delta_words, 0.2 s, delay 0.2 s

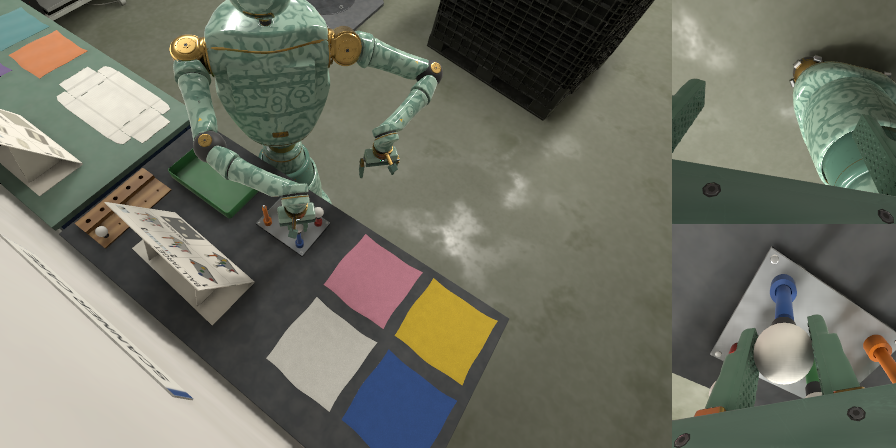R -83 1088 564, -1 100 1, -98 -1 -17, 35. L 199 1127 829, 0 100 0, -99 0 -16, 110. Base. Camera 1227, 3 88 47, 100 -4 0

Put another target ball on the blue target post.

R down 9 tipaway 0 close 10 L right 0 B500500500
